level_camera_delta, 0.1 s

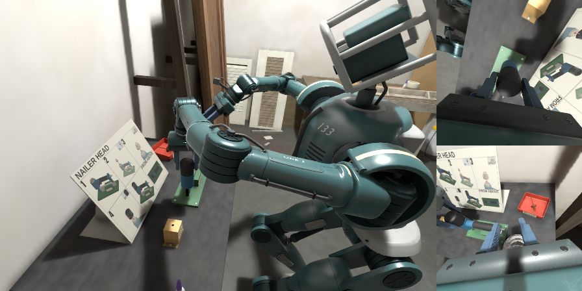R -31 426 881, -73 67 -16, -22 -1 97, 40. L -79 495 666, 0 100 0, -100 0 -5, 51. Base. Camera 1271, 3 52 85, 100 -5 0

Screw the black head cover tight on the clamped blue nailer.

R500500500 L500500500500500500489
